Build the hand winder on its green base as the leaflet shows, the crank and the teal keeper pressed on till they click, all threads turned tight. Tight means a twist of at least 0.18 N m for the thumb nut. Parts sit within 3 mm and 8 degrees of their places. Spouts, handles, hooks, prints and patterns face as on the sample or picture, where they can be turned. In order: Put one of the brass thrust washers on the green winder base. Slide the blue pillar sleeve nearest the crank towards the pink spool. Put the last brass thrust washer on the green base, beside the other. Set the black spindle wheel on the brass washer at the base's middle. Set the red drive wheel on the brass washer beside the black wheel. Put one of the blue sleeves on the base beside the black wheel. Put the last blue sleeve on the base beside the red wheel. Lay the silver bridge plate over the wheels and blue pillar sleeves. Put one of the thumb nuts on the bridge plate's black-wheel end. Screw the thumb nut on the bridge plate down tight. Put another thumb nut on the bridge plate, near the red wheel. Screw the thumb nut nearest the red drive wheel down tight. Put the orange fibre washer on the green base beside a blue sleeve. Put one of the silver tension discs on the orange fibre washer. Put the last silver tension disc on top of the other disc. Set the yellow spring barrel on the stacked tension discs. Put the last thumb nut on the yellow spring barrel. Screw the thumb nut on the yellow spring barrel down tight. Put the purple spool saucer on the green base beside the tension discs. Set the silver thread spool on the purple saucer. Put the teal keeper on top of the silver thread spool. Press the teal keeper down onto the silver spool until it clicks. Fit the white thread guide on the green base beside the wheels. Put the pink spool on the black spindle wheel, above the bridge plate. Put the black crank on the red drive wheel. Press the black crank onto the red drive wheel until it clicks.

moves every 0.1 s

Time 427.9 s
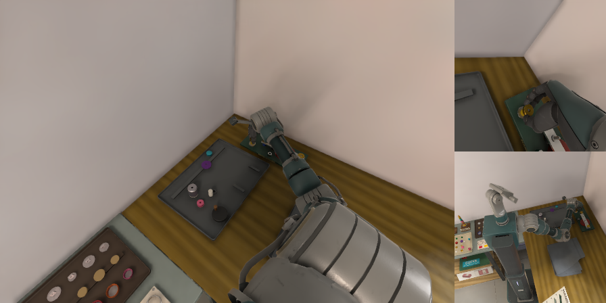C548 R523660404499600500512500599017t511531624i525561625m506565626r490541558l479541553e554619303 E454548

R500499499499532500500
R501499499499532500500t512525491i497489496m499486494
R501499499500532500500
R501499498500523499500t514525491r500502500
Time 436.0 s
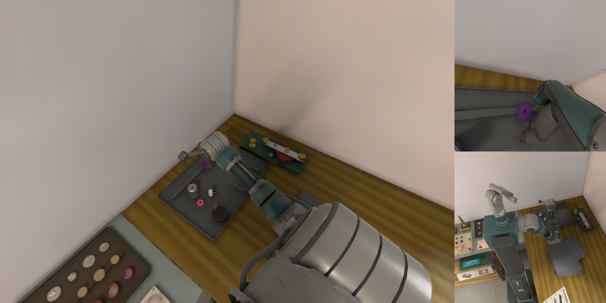C548 R474665376500600500465500594030t516515607i516578607m506544574r490540566l479539559e541630295 E454548

hold
hold
hold
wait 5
R500505499
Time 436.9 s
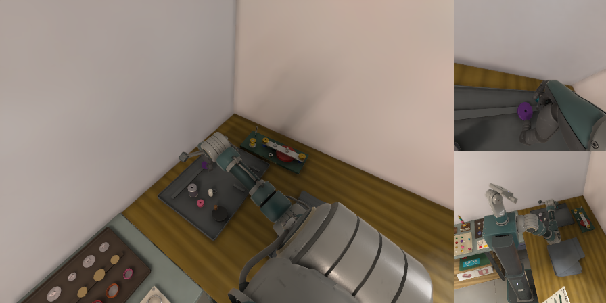C548 R474666376500600500465500594030t516515607i516578607m506544574r490540566l479539559e541630295 E454548

R501512498
R501513498
R501509498
R500504499
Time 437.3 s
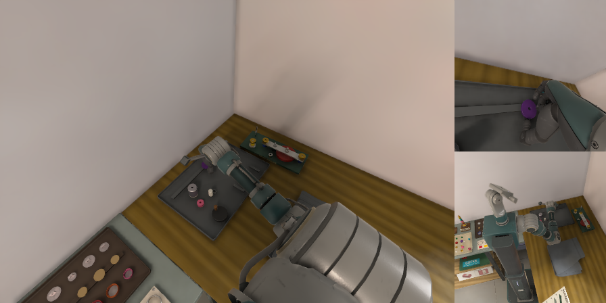C548 R475670376500600500465500594030t516515607i516578607m506544574r490540566l479539559e541630293 E454548

hold
hold
Rt500502499i500497500
Rt501505499i501495500
hold
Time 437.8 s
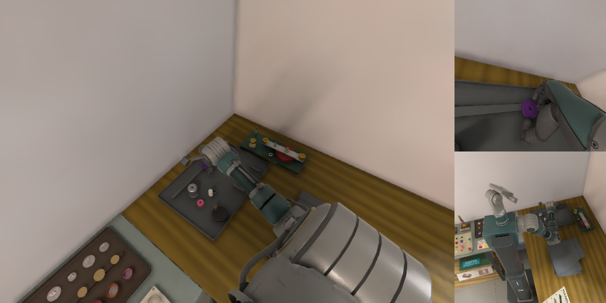C548 R475671376500600500465500594027t516517607i516576607m506544574r490540566l479539559e541630293 E454548

Rt501505500i501495500
Ri500495500
Ri500495500
Rt500498500i500499500
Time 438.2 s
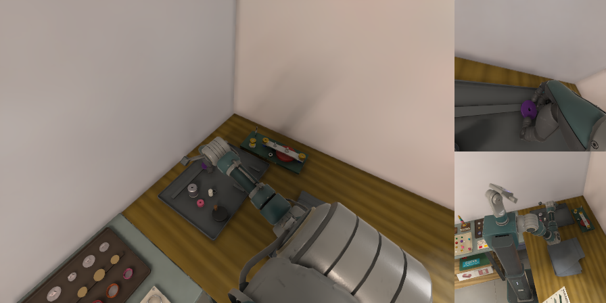C548 R475671376500600500465500594022t517520607i517571608m506544574r490540566l479539559e540631293 E454548

Rt499501499i500497499m500500498r500500499l500500499
Rt500503499m500500497r500500497l500500497
Rt500504499i501495499m500500497
Rt500504499m500500497r500500497
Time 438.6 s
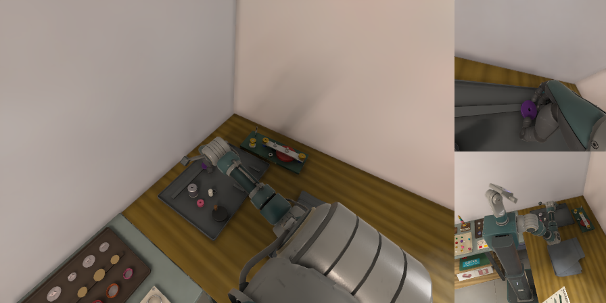C548 R475671376500600500465500594022t517521607i517571608m506544571r490540563l479539557e540630293 E454548

Rm500500497r500500497l500500498
Rm500500497l500501498
R500499499t500505499i501494498m500500497r500500497l500501498
R500494499t500509497i501490496m500500497l500501498
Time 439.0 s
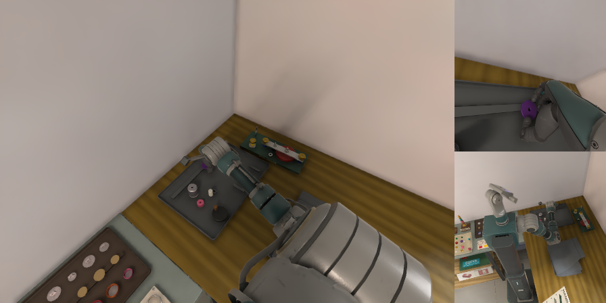C548 R475670376500600500465500594022t517520607i517571608m506544567r490540560l479540554e541630293 E454548

R500486498t501511496i502488495m500500497r500501497l500501498
R500473498m500500497l500501498
R501463500t500512496i502487495l500501498
R507456505m500501498r499501498l500501498
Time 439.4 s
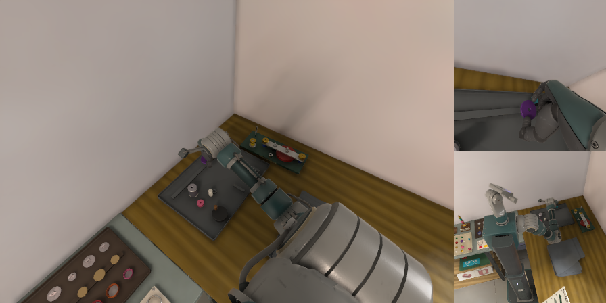C548 R475659376500600500465500594022t517521607i517571608m506544564r490541558l478541552e541629296 E454548

R516456510500502500500
R528468520500504500500
R537482528499505500500r500502499
R542493532499505500500
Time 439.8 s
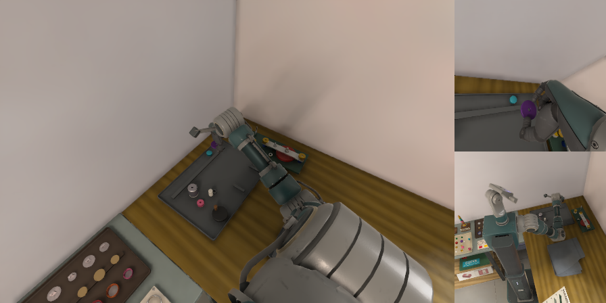C548 R488647386500600500470500595022t517521607i517571608m506545563r490542556l478542551e545624302 E454548

R544497532500505500500
R544499532501506500500
R543499532501506500500
R543499532501506500500
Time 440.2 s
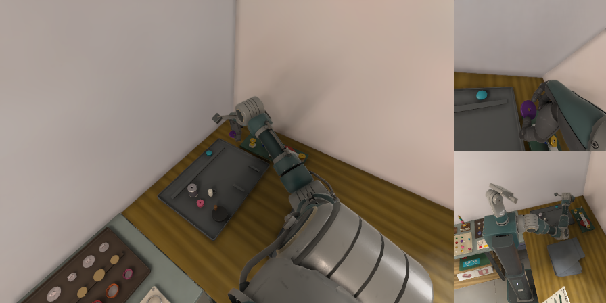C548 R506648400500600500478500598022t517521607i517571608m506545563r490543556l478542551e550619306 E454548

R543498532501506500500
R540499529500505500500
R535500526500504500500
R529501521501504500500
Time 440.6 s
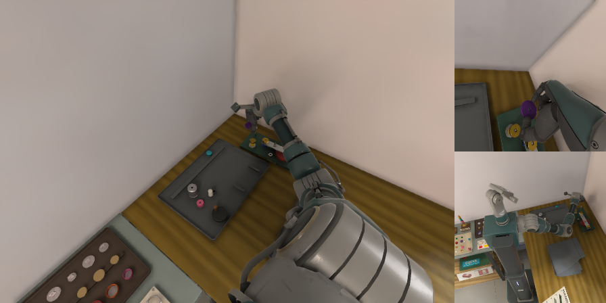C548 R520648411500600499484501599022t517521607i517571608m506545563r490543556l478542551e553613311 E454548

R523501516501504500500
R518503512
R514505509501502499500
R508508505
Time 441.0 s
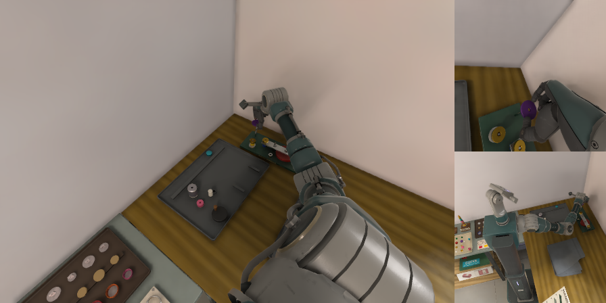C548 R529650418500600500488500599022t517521607i517571608m506545563r490543556l478542551e552611314 E454548

R503511501
R501508499500500500500
hold
hold
hold
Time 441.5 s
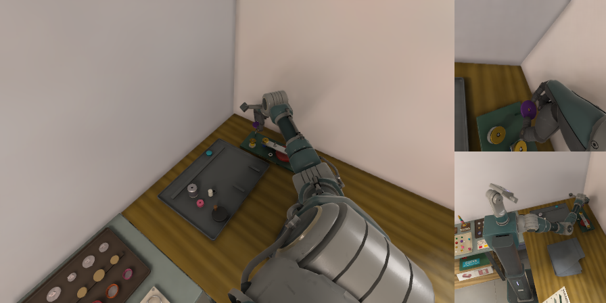C548 R529653418500600500488500599022t517521607i517571608m506545563r490543556l478542551e552611314 E454548

hold
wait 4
R499503499
R499507500499500500500
R500507500
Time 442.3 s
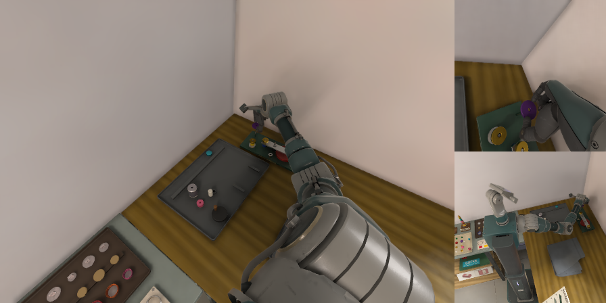C548 R529655418500600499488501599022t517521607i517571608m506545563r490543556l478542551e551611314 E454548

R500504500
R500503499
R500503498
hold
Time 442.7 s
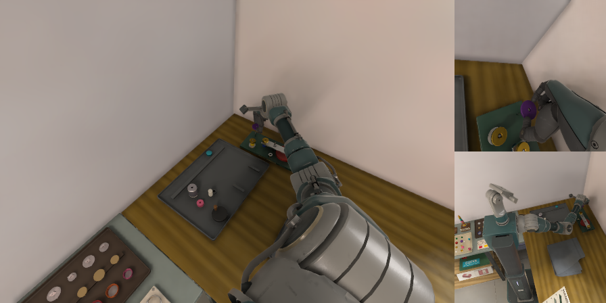C548 R529656419500600499488501599022t517521607i517571608m506545563r490543556l478542551e551611315 E454548

hold
hold
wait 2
R500503499
R500508499
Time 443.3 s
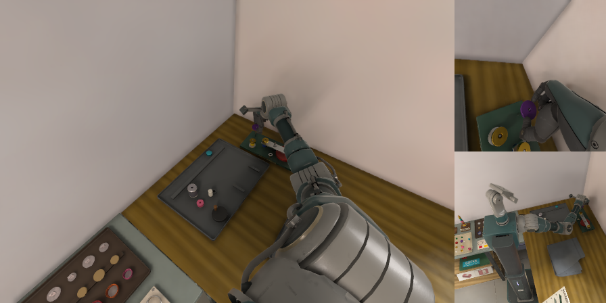C548 R529657419500600499488501599022t517521607i517571608m506545563r490543556l478542551e550611314 E454548

R500512499
R500513499
R500514499
R500513499
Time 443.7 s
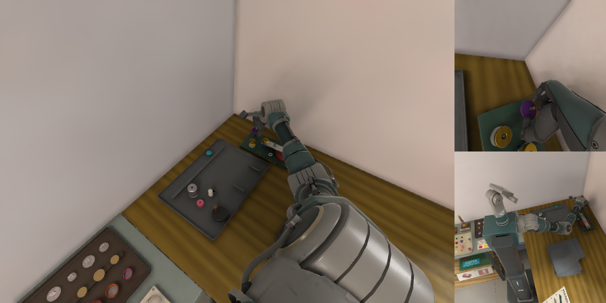C548 R529663419500600499488501599022t517520607i517571608m506545563r490543556l478542551e549612314 E454548

R500513499
R500513499
R500513499
R500510499
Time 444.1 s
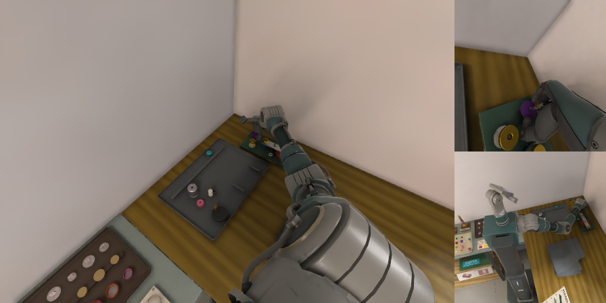C548 R529669419500600499488501599022t517520607i517571608m506545563r490543556l478542551e547613314 E454548

R500505499
R500501499t499509497i502490496
Rt500503499i501497499
R500500499t500499500i500501500
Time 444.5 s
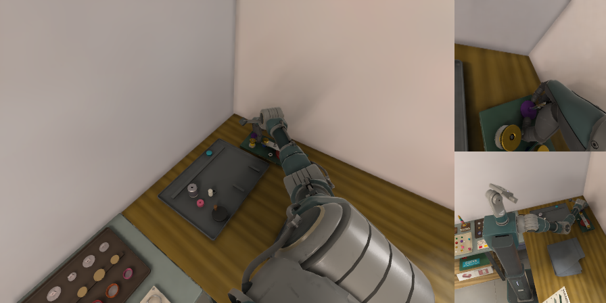C548 R529671419500600499488501599023t517520607i517571608m506545563r490543556l478542551e547613314 E454548

Ri500502500
Rt500498500i499503500
Rt499497500i499503500
Rt498495501i499506500m500500502r500499501l500499501
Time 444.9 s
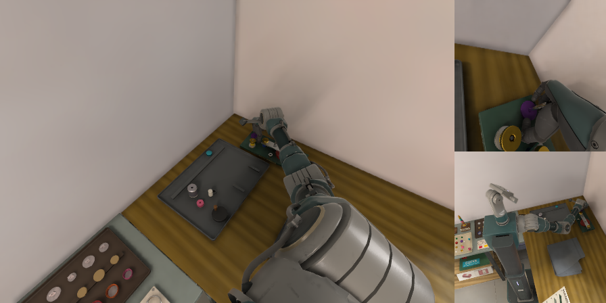C548 R529671419500600499488501599027t517517607i516574608m506545563r490543556l478542551e547613314 E454548

Rt499497500i499504500m500499505r500499502l500500503
Rt500500499m500500506r500498506l500499503
Rm500500506r500499504l501498506
Ri500500499m500500506r500498506
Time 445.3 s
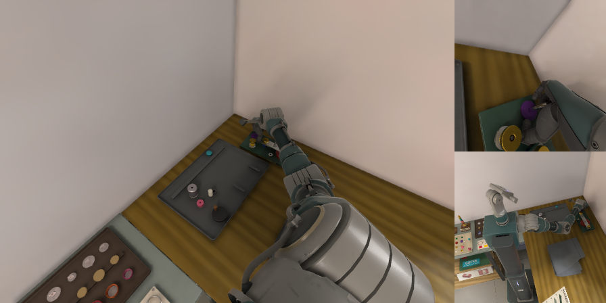C548 R529671419500600499488501599029t516516607i516577608m506544570r490541561l478540556e547613314 E454548

Rm500499505r500499505l500500503
Rl500500502
hold
Rr500500501
R500497498l501500501
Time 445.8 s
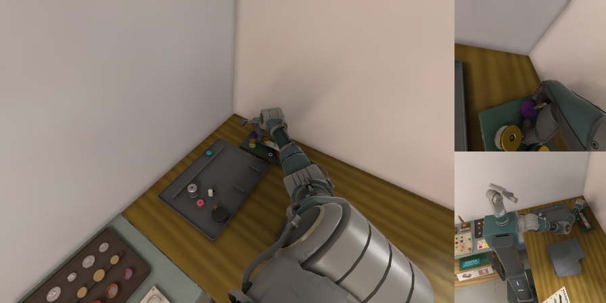C548 R529671419500600499488501599029t516517607i516577607m506543574r490540566l478540559e547613314 E454548

R500492498
R500485498l501499501
R500475498
R500468498
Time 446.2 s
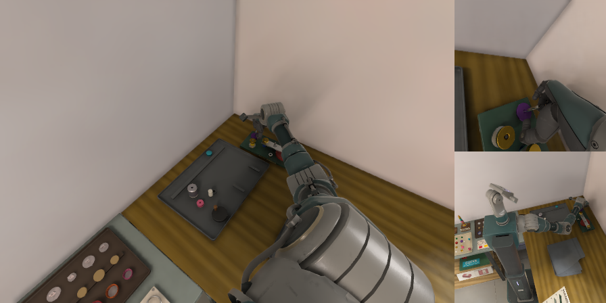C548 R529665418500600499488501599029t516517607i516577607m506543574r490540566l479539560e549613314 E454548

R500461498
R500458498
R499460498
R499468498
